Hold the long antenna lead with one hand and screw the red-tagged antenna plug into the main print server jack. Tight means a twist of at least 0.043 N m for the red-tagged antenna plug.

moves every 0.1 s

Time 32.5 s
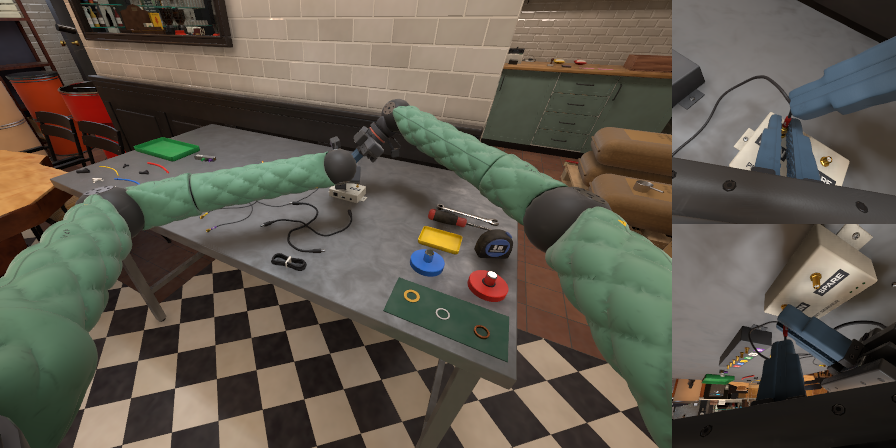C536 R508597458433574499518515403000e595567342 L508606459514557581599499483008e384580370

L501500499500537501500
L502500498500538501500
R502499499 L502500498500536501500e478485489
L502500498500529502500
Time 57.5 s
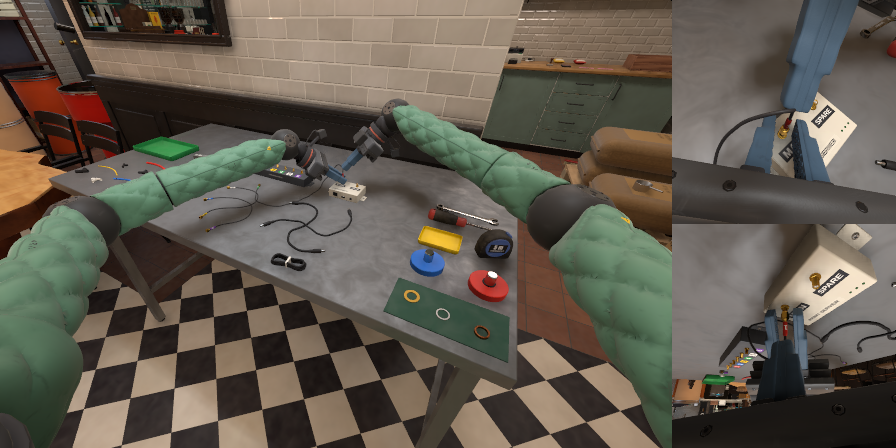C536 R508597457433574499518515403000e596566341 L509607457580558515518500402019e373582363

R502499499 L500496500500472499500
R502499499 L501498499500475500500
L501498499500477500500e498480502
L500498499500478500500
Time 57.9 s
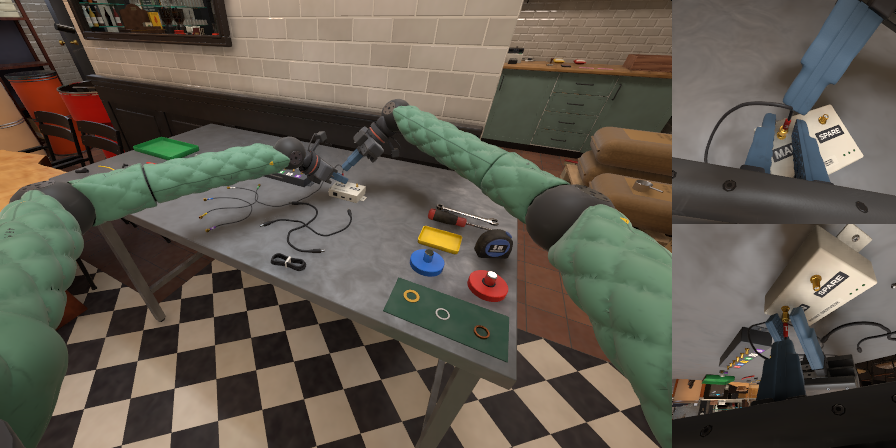C536 R508597457433574499518515403000e596566341 L508606458570558543552500415019e366572361

L500498499500478500500e506493505
L500499498500478500500
L500498499500476500500
R500498498 L500499500500470501500
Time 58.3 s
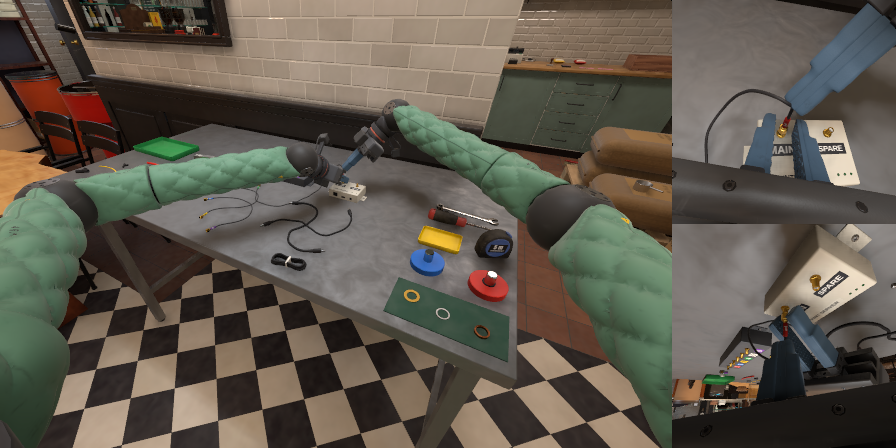C536 R508597458433574499518515403000e596566341 L508606458551558564578500438019e368572362

L500499500500465501500e530517516
L500497500501461500500
L499497499501457500500e549515524
L500498498501462500500
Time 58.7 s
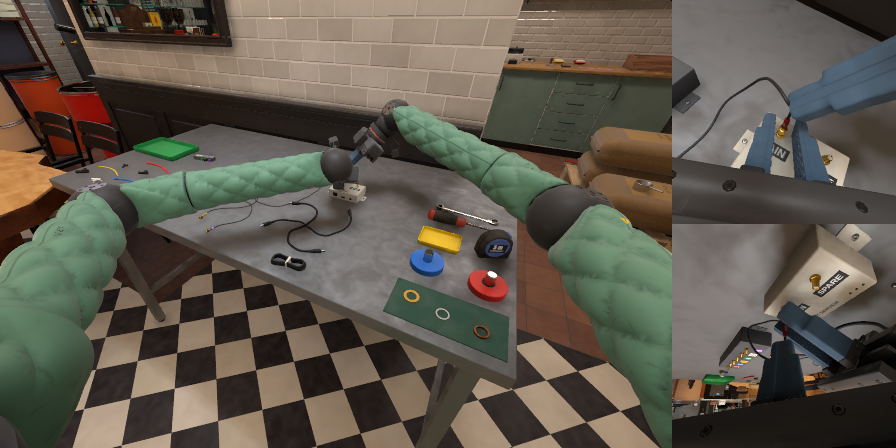C536 R508597457433574499518515403000e596566341 L508606458508557582600499491019e382577369

R501498499 L500498498500473501500
L499498498500485501500
R500498498 L499498498500494501482
hold
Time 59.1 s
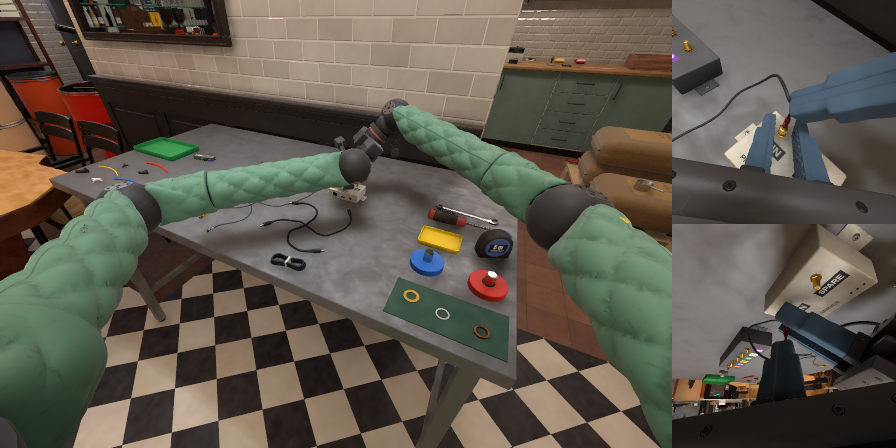C536 R508597457433574499518515403000e595566341 L507606458491557582599500511017e392579373

R500498498
hold
L502499499
R501498498 L502499499500508500500
